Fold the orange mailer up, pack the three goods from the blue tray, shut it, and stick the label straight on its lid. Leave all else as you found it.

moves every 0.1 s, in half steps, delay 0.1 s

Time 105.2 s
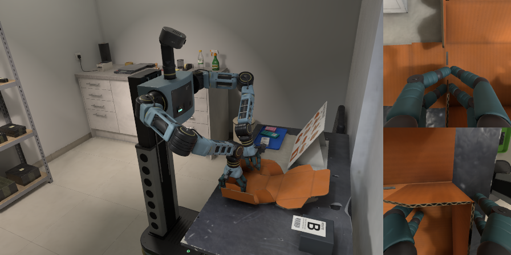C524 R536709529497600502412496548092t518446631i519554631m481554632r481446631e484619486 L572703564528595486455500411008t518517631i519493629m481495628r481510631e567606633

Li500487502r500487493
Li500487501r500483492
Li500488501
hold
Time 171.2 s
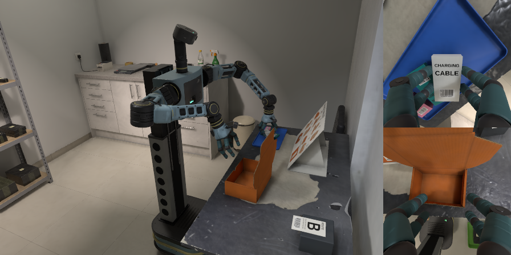C524 R537657532543590492458512410069t518457631i519543631m481543631r481457631e446595502 L611701661500600500405500469044t518530631i519469631m481469631r481530631e570606713

L516500534501454498500
L516500534501454498500
L516500534500452500500
L516502534500454500500e499496502
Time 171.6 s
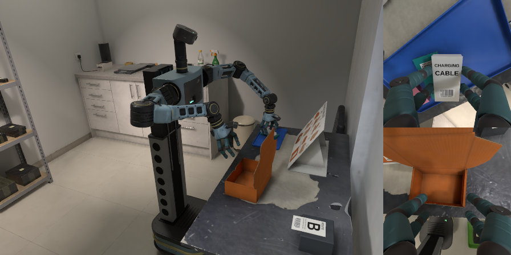C524 R537657532543590492458512410069t518457631i519543631m481543631r481457631e446595502 L615701667500600500418500442044t518530631i519469631m481469631r481530631e568607715

L515506532500456500500
L513512525500466500500
L508522515
L502524507
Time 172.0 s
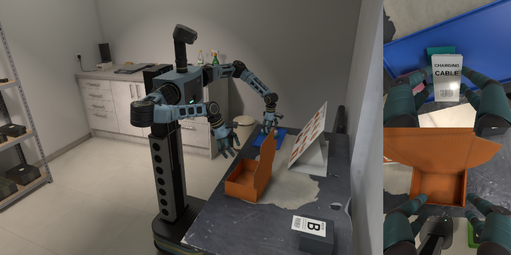C524 R537657533543590492458512410069t518457631i519543631m481543631r481457631e446595502 L617703672500600499433500426044t518530631i519469631m481469631r481530631e568606715

hold
hold
hold
hold
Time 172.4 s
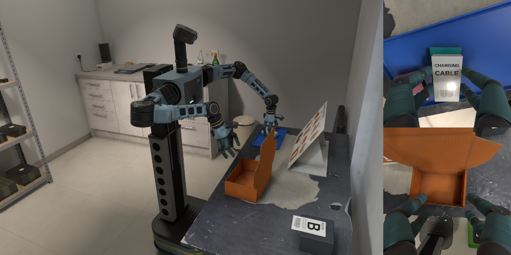C524 R537657532543590492458512410069t518457631i519543631m481543631r481457631e446594502 L617705672500600500433500426044t518530631i519469631m481469631r481530631e569607714

L497500501
L497500501500498500500t500494499i500510498m500510498r500490498
Lt500498500i500504500m500503500r500497500
Lt500501500i500499500m500499500r500501500
Lt500503500i500497500m500497500r500503500
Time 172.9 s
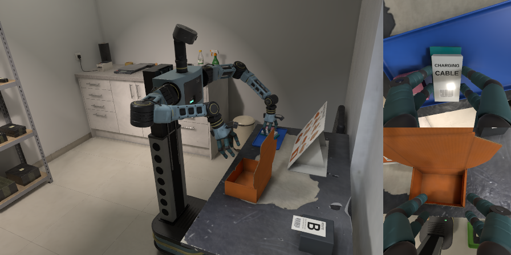C524 R537657532543590492458512410069t518457631i519543631m481543631r481457631e446594502 L617705672500600500434500425047t518531631i519468631m481468631r481532631e569607714

Lt500505500i500495500m500495500r500505500
Lt500517500i500483500m500484500r500517500
Lt500514500i500486500m500486500r500514500
Li500490500m500490500
Lt500502500
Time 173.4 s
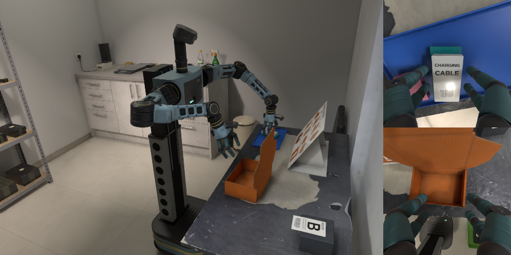C524 R537657533543590492458512410069t518457631i519543631m481543631r481457631e446595502 L617705672500600500434500425076t518546631i519454631m481454631r481545632e569607714

Li500499500m500499500
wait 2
L497494501
L501466504
L501440509500504500500
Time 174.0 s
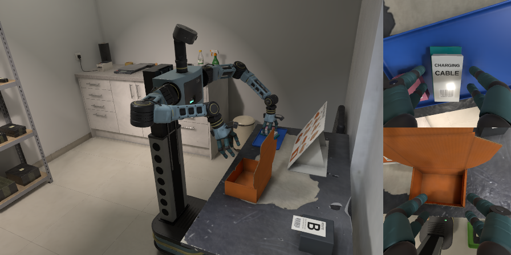C524 R537657532543590492458512410069t518457631i519543631m481543631r481457631e446595502 L617705672500600500434500425077t518547631i519453631m481454631r481547631e569607714

L503436516500524500500
L505454523500548500500
L506476527500566500500
L509488530500576500500
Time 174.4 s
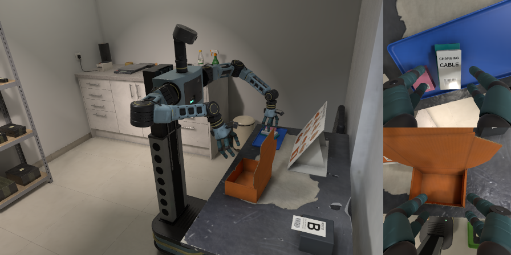C524 R537657533543590492458512410069t518457631i519543631m481543631r481457631e446595502 L618696675500600500423500436077t518547631i519453631m481454631r481547631e566605718

L511492533500578500500
L510492537500578500500
L509494538500578500500
L509494538501578498500
